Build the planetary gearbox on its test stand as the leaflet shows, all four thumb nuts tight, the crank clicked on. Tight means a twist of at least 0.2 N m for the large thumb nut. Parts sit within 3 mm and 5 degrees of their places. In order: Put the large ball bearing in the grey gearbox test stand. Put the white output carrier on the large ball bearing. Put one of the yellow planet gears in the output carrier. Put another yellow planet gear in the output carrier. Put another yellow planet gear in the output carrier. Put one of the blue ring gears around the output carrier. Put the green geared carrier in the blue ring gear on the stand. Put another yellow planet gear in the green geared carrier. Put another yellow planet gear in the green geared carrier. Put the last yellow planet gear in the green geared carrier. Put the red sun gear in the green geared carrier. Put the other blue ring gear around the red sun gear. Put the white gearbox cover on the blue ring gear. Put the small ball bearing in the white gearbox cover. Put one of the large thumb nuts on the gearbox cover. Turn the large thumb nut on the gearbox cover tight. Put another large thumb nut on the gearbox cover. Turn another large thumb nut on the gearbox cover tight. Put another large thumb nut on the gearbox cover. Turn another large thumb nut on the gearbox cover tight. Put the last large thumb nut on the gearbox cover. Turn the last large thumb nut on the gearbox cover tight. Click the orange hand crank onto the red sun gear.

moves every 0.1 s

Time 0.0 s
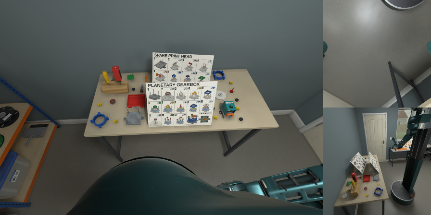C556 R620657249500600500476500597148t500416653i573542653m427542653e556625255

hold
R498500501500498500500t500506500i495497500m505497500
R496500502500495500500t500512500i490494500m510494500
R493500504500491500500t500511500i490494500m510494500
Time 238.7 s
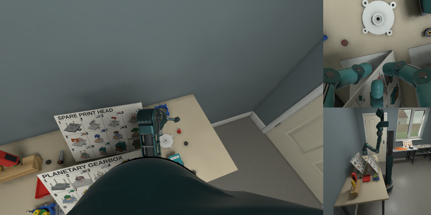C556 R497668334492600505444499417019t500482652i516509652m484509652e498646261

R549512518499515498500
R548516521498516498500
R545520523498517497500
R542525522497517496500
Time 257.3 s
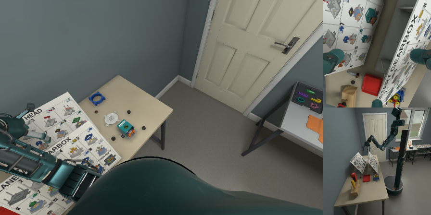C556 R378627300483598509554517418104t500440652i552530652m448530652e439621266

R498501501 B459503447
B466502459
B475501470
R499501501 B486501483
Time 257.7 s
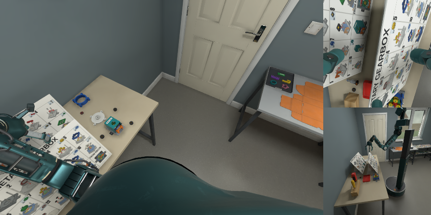C556 R378627300483598510554517418104t500440652i552530652m448530652e441621265

R498501501
hold
hold
hold
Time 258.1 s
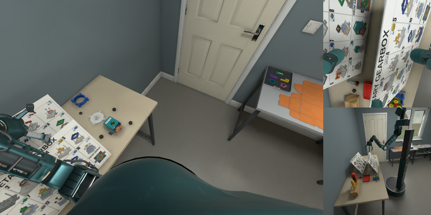C556 R378628299483598509554517418104t500440652i552530652m448530652e442621264

R501499498
hold
hold
hold
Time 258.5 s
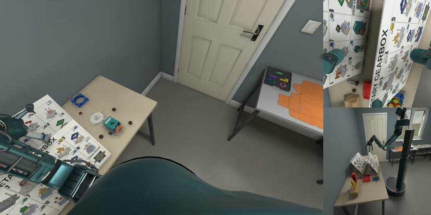C556 R378627299483598510554517418104t500440652i552530652m448530652e441621265

hold
B501500501
B507500505
B517500511
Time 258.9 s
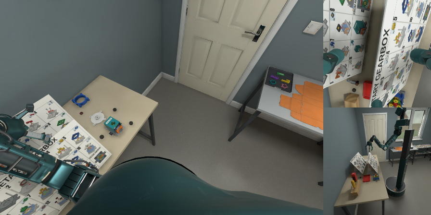C555 R378627300483598510554517418104t500440652i552530652m448530652e441621265

B529500517
B539501522
B548501528
R498502504 B556501533
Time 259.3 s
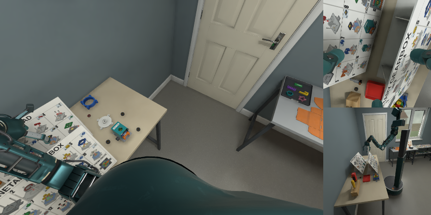C556 R378627299483598510554517418104t500440652i552530652m448530652e442621262

B563501537
R499500499 B566502543
B569502546
B570503546
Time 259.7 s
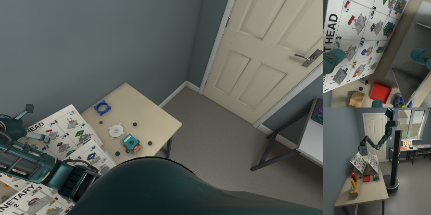C556 R378627299483598510554517418104t500440652i552530652m448530652e442621262

B568503545
B565502543
B560502538
B553502535
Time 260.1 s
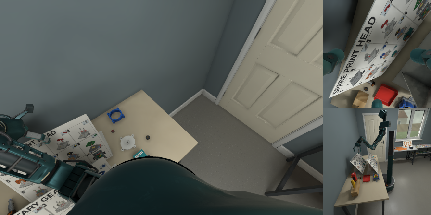C556 R378628299483598509554517418104t500440652i552530652m448530652e442621262

B545501530
B536501522
R501499498 B526501517
B514500510
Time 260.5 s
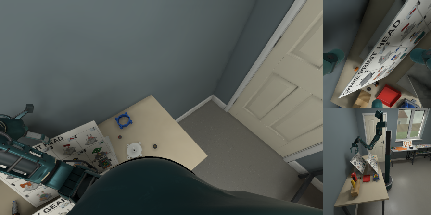C556 R378628299484598509554517418104t500440652i552530652m448530652e442621263

R502498498
R502498497
hold
hold
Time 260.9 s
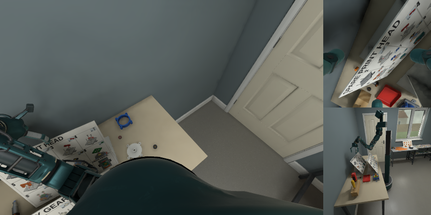C556 R378627299483598509554517418104t500440652i552530652m448530652e441621265

hold
hold
hold
hold
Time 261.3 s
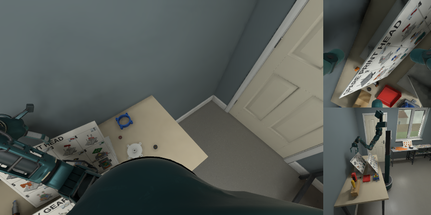C556 R378628299483598509554517418104t500440652i552530652m448530652e441621264

hold
R505501507500501500500
R509503517500501499500
R516505528499502498500
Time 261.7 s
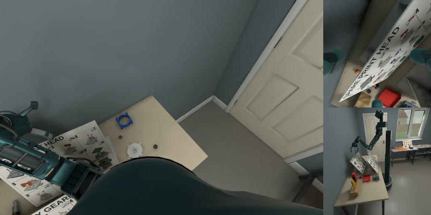C556 R380628303484598510554517417104t500440652i552530652m448530652e442621267

R523506535499503497500
R529507540500504497500
R531508542500505498500
R533509543500505498500
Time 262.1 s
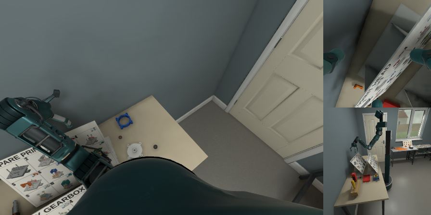C556 R393631321489599510549514414104t500440652i552530652m448530652e447623274

R533510543500505498500
R534512542500505498500
R534514541500505498500
R536518538501507499500
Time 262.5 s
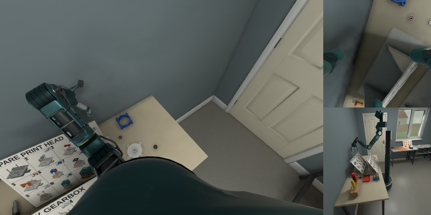C556 R407637338492599510543512410104t500440652i552530652m448530652e455624282

R536522535501509500500
R536527530499510499500
R536531527498510498500
R536534526497510498500
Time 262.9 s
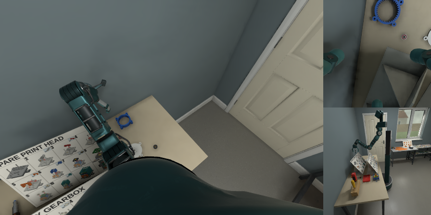C556 R422649351495600509530510405104t500440652i552530652m448530652e464628286

R535534526496511498500
R534534526496512498500
R532535525496512498500
R526536524496511498500
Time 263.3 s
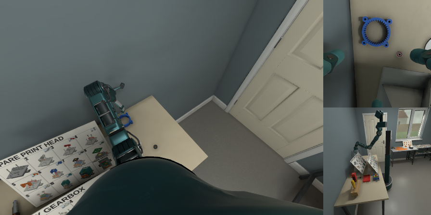C556 R436664362499600502514502401104t500440652i552530652m448530652e471629289

R519535521497509498500
R510529513499506499500
R502522506
R499512501
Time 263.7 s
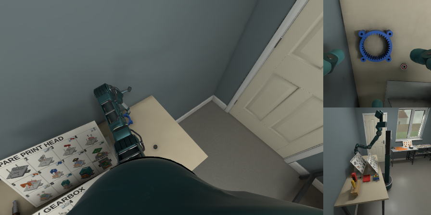C556 R440675367500600500506500400104t500440652i552530652m448530652e473627292

R500504499500500500500
hold
hold
hold
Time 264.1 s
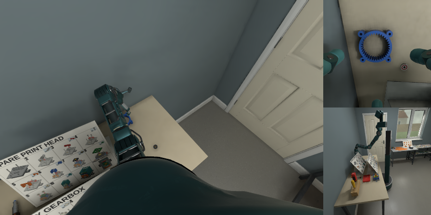C556 R440675367500600500506500400104t500440652i552530652m448530652e473627292

hold
R500502500
R500508500e500509500
R500517500e500518500
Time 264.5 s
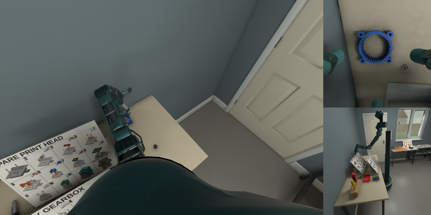C556 R440676367500600500506500400104t500440652i552530652m448530652e473626292

R500524500e500523500
R500527501e500523499
R500527500e500523499
R500523500e500522499
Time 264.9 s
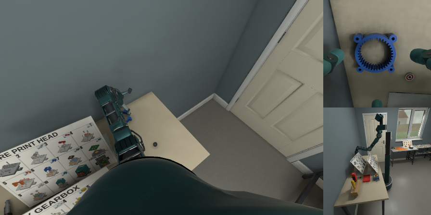C556 R440677366500600500506500400104t500440652i552530652m448530652e473626292

R500518500e500521500
R500511500e500518500
hold
hold
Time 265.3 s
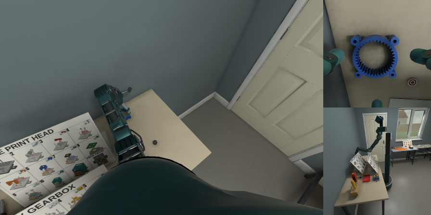C556 R440675367500600500506500400104t500440652i552530652m448530652e473627292

hold
hold
hold
R498501501
R496503502
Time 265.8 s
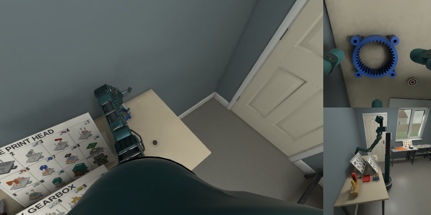C556 R440675367500600500506500400104t500440652i552530652m448530652e473627292

R497508501
R499513500
R500510500
hold
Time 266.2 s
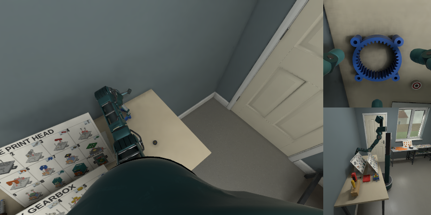C556 R439679367500600500506500400104t500440652i552530652m448530652e472627292

hold
R500509499
R500518499
R500522499
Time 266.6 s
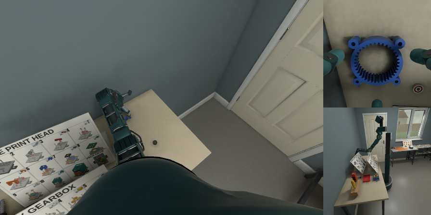C556 R439683367500600500506500400104t500440652i552530652m448530652e472627292

R500520500
R500515500
R500510500
R500505501
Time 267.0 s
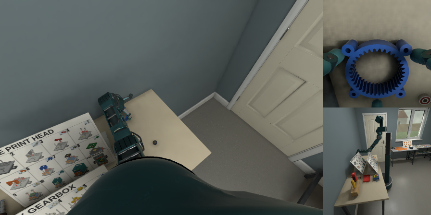C556 R439689367500600500506500400104t500440652i552530652m448530652e472627292

hold
hold
hold
Rt500507500i495497500m505497500
hold
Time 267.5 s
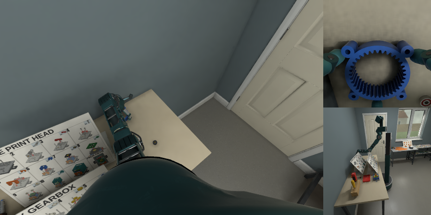C556 R439690367500600500506500400098t500443652i550529652m450529652e472627292

hold
Rt500501500i495497500m505497500
Ri495497500m505497500
Rt500501500
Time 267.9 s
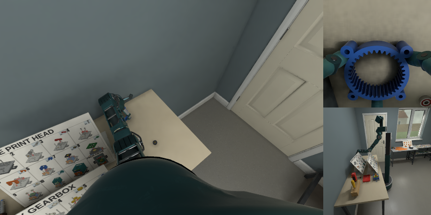C556 R439690367500600500506500400088t500446652i545526652m456526652e472627292

Rt500504500i496497500m504497500
Rt500505500i500500501m504497500
Rt500499500m504498500
Rt500501500i498499500m501499500
Rt500505500i491495499m506497500
Rt500511499i486492497m511494498
Rt500513498i484491497m515492497
hold
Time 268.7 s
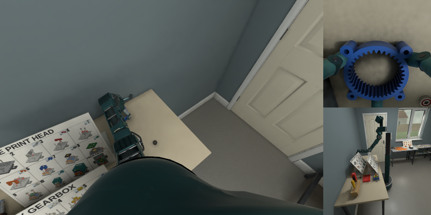C556 R439690367500600500506500400082t500448652i543525652m460523652e472627292

hold
hold
R500489499t500512499
R500477499
R500467500500499500500
